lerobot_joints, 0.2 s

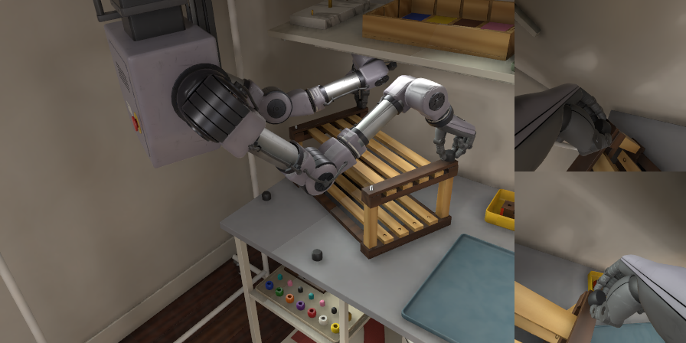R joints 37 -11 83 -12 -83 3, 653 -198 234, 0 1 -100, 100 -4 0, 21, tips 14 29 124, 22 66 125, 5 64 125, -11 40 61, -27 38 56. L joints 48 -17 54 -48 -94 74, 657 200 233, 0 0 -100, -35 -94 0, 23, tips 16 -27 124, 22 -65 125, 5 -66 125, -11 -40 62, -27 -38 56. Torso joints 688. Base. Camera -188 -1011 924, 29 79 -54, 91 -41 -11
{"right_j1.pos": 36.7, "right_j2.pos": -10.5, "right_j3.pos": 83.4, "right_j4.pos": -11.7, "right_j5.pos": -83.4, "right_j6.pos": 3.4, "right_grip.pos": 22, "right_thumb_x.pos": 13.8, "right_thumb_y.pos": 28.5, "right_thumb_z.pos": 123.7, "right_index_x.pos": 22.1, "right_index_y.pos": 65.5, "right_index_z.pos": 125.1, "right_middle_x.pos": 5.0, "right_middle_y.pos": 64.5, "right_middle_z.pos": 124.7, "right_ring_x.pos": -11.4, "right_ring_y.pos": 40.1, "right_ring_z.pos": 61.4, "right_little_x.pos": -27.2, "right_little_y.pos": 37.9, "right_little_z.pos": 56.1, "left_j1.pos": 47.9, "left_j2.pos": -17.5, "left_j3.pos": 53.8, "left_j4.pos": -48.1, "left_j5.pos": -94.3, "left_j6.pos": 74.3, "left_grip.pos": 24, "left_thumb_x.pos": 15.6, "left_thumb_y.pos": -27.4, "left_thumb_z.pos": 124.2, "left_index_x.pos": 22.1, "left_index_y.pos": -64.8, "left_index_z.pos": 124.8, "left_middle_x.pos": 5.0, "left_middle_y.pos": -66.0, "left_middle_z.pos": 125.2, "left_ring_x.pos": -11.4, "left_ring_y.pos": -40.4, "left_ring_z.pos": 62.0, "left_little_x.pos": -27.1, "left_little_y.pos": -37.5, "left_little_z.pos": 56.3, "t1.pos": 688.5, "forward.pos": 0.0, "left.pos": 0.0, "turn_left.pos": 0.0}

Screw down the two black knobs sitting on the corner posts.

{"right_j1.pos": 38.3, "right_j2.pos": -15.8, "right_j3.pos": 75.4, "right_j4.pos": -33.5, "right_j5.pos": -82.9, "right_j6.pos": 30.9, "right_grip.pos": 7, "right_thumb_x.pos": 17.1, "right_thumb_y.pos": 46.0, "right_thumb_z.pos": 118.4, "right_index_x.pos": 21.1, "right_index_y.pos": 55.7, "right_index_z.pos": 122.2, "right_middle_x.pos": 5.0, "right_middle_y.pos": 56.6, "right_middle_z.pos": 122.1, "right_ring_x.pos": -11.4, "right_ring_y.pos": 40.1, "right_ring_z.pos": 59.7, "right_little_x.pos": -27.2, "right_little_y.pos": 37.9, "right_little_z.pos": 54.7, "left_j1.pos": 39.9, "left_j2.pos": -16.8, "left_j3.pos": 70.5, "left_j4.pos": -40.6, "left_j5.pos": -84.6, "left_j6.pos": 44.4, "left_grip.pos": 8, "left_thumb_x.pos": 15.6, "left_thumb_y.pos": -43.4, "left_thumb_z.pos": 119.7, "left_index_x.pos": 21.6, "left_index_y.pos": -58.5, "left_index_z.pos": 123.1, "left_middle_x.pos": 5.0, "left_middle_y.pos": -58.5, "left_middle_z.pos": 122.7, "left_ring_x.pos": -11.4, "left_ring_y.pos": -40.4, "left_ring_z.pos": 59.3, "left_little_x.pos": -27.0, "left_little_y.pos": -37.4, "left_little_z.pos": 54.7, "t1.pos": 688.6, "forward.pos": -0.1, "left.pos": 0.0, "turn_left.pos": 0.0}
